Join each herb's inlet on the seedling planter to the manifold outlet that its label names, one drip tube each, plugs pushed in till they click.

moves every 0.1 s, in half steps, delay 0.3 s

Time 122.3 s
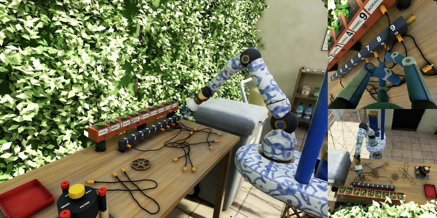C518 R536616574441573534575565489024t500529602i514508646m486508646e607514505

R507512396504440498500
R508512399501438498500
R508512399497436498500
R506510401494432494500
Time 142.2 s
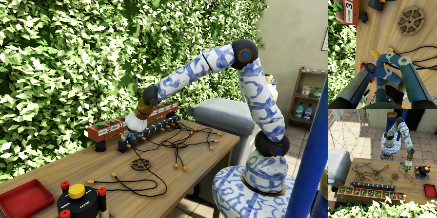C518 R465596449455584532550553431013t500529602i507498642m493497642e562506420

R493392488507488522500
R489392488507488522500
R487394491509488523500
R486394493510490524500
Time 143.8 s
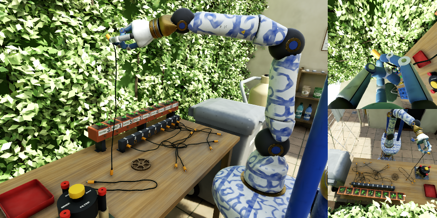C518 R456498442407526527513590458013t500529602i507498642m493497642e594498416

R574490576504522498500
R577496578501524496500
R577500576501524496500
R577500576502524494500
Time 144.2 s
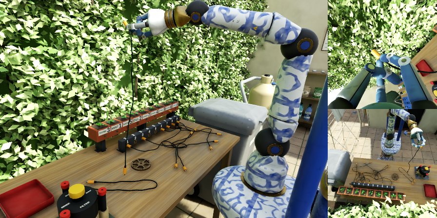C518 R471489456410520539503591460013t500529602i507498642m493497642e602497414

R575500575502524494500
R569500573502524497500e522504496
R560498562502522497500
R549498550502518497500
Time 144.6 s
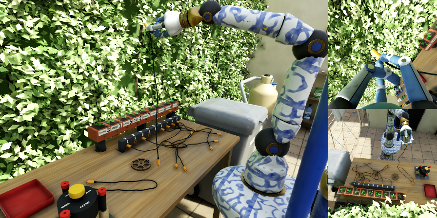C518 R488489474419523554499592461013t500529602i507498642m493497642e611498412

R529500529501512498500
R509500508
hold
hold
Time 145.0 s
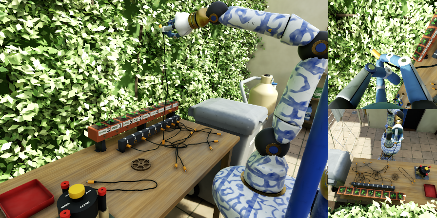C518 R501489487428523566496593462013t500529602i507498642m493497642e615499411

hold
hold
hold
R498498499
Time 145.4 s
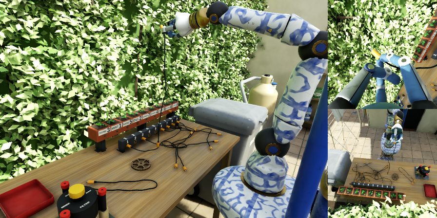C518 R501489487429524567495592462013t500529602i507498642m493497642e615499411

hold
hold
hold
hold
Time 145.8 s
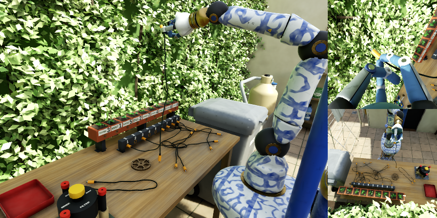C518 R501489487429524567495592462013t500529602i507498642m493497642e614499411

B500501500
hold
hold
hold
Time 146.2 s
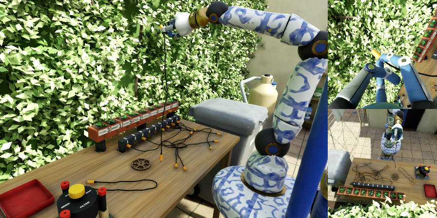C518 R501489487429524567495592462013t500529602i507498642m493497642e614499411

hold
R500500500
hold
hold
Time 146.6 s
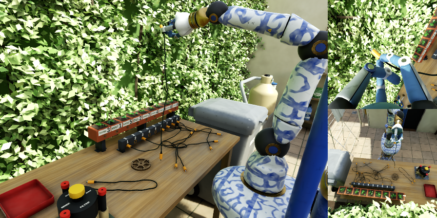C518 R501489487429524567495592462013t500529602i507498642m493497642e614499411

hold
R504500505500502500500
R525500527501508498500
R550500551502516497500
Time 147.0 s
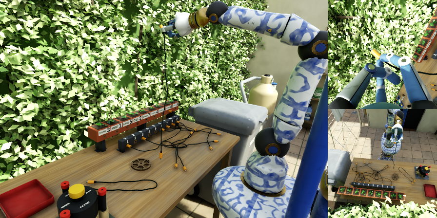C518 R501489487429524567495592462013t500529602i507498642m493497642e614499411

R568500567502522497500
R576500577504526498500
R577500578505528496500
R579500580504528493500
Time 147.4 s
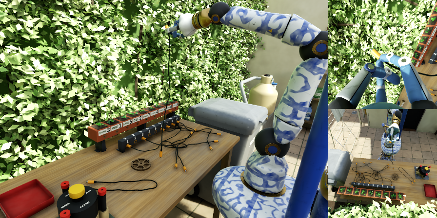C518 R508489495435524573493593464013t500529602i507498642m493497642e615499410

R576498580504528493500
R578500581506528494500
R579502580506528494500
R579504580504526493500
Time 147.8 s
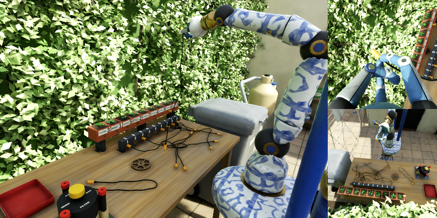C518 R526489513452523585490594468013t500529602i507498642m493497642e615499409

R576514580502526489500
R574530576499526487500
R566550566496522485500
R558568558491518484500
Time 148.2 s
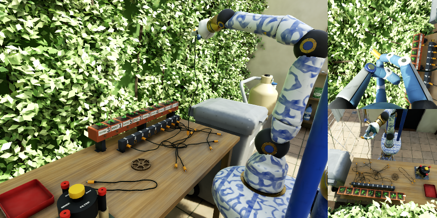C518 R544490532471522593489596474013t500529602i507498642m493497642e611498411

R538588540487514484500
R517602521482510483500
R494606501480504484500
R473604487480498484500
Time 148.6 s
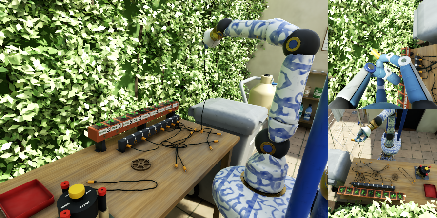C518 R558503546489529595496595470013t500529602i507498642m493497642e605497416

R456598473481492485500
R445592463482488488500
R440586460482486488500
R437584458482484488500
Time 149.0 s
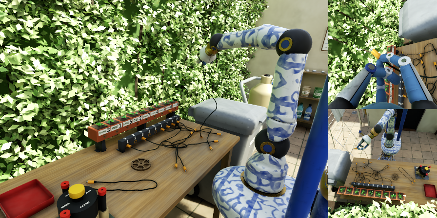C518 R555526545494543590508590457013t500529602i507498642m493497642e601497419

R437582458483482489500
R435582457485480487500
R437582458485480487500
R437582458485480487500
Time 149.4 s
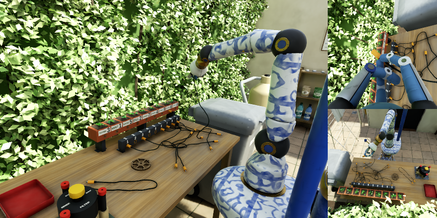C518 R542546536489555583521583448013t500529602i507498642m493497642e598498420

R437582458486480488500
R435582457485478490500
R437582458485478490500
R437582458487478491500
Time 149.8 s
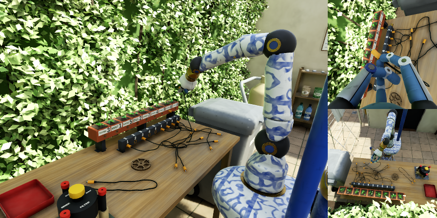C518 R528565526484565574538574444013t500529602i507498642m493497642e592498423

R437582458487478494500
R439582459486478496500
R439582459485478497500
R439582459485478497500
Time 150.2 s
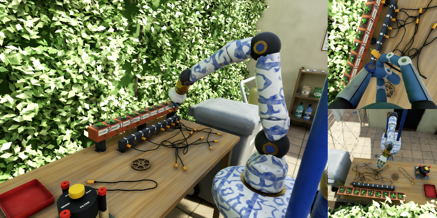C518 R513584516478573564552565445013t500529602i507498642m493497642e583500428

R438584463484478499500
R438588470484480502500
R440592482485482504500
R443594491484486506500
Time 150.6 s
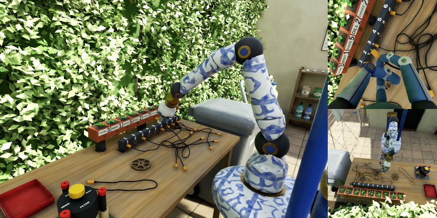C518 R499603507470580552563557447013t500529602i507498642m493497642e572504434

R452590504484488506500
R461582512486490507500
R472566517491494506500
R479550517495496504500
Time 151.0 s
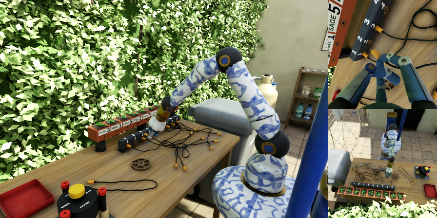C518 R485624503463585538568552449013t500529602i507498642m493497642e560514445

R488528511498498503500
hold
hold
hold
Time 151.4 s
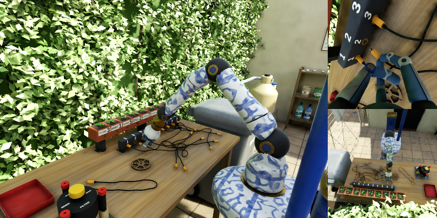C518 R479638506460586531569551449013t500529602i507498642m493497642e554525457

hold
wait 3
R502500501
hold
hold
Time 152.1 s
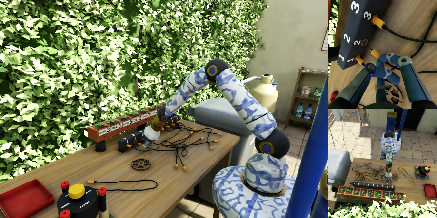C518 R479638506459586531569551449013t500529602i507498642m493497642e554525458

R500498500
hold
R499498502
R496500507
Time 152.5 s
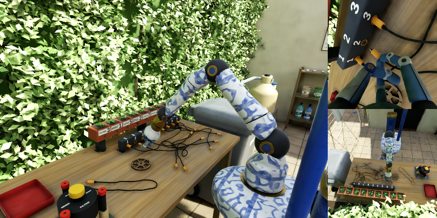C518 R479638506459586531569551449013t500529602i507498642m493497642e554525458

R491500511
R489500512
R488498511
R488498511
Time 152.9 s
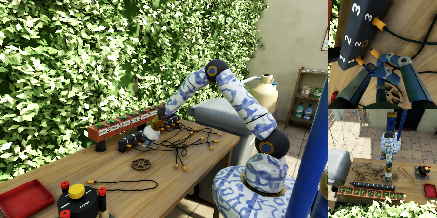C518 R479638507459586531569551449013t500529602i507498642m493497642e554526459

R489500509502502501500
R490500508
R490498508
R492498509
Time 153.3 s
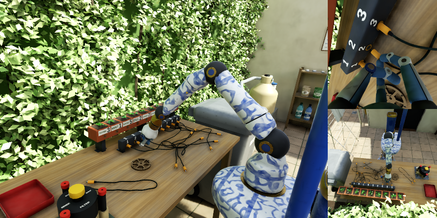C518 R476638510459586531569551448013t500529602i507498642m493497642e554528461

R492496509
hold
hold
hold
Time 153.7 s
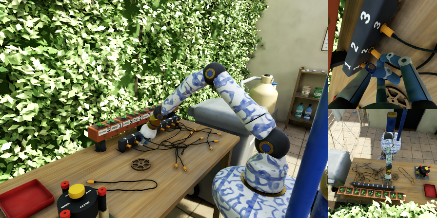C518 R474637511459586531568552448013t500529602i507499642m493499642e553529462

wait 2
R491500506504500505500
R486500510508500510500
R484500509510500514500
R486498510510500514500
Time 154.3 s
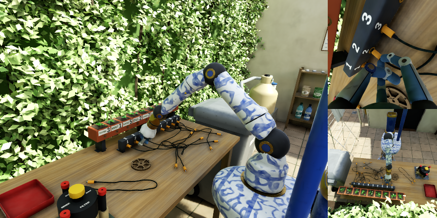C518 R474637511459585532568552449013t500529602i507500643m493500642e553530462

R486498510511500512500i475490480m524491481
R483496510511500512500m525491481
R483496510508500510500i475489480
Rm525489481
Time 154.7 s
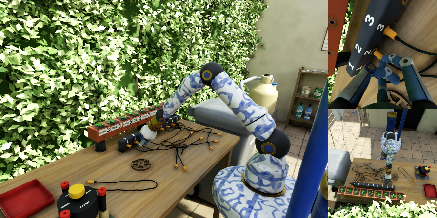C518 R473637512452580537564561452015t500529602i507505643m493505643e549529456

hold
hold
hold
R479490513
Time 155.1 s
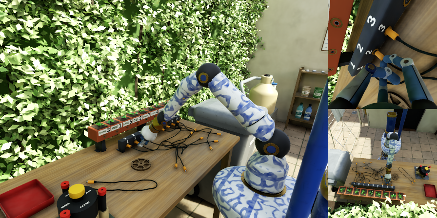C518 R472637512449576539561565454017t500529602i507507644m493507644e544529450

R474484517
R471486519
R471490519
R472494520
R469494520
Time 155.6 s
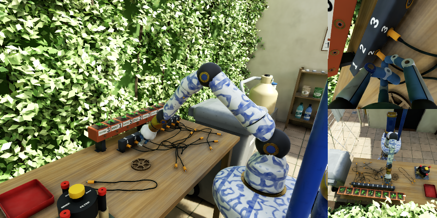C518 R471635513449576539561565454019t500529602i508510644m493510644e545529451

R471494522
R472496520
R472498520
R474500517
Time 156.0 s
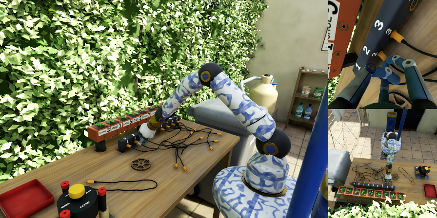C518 R470634513450577539562564454025t500529602i508514644m493514645e546529453

R487506508
R501512498
R510514492
R516510491
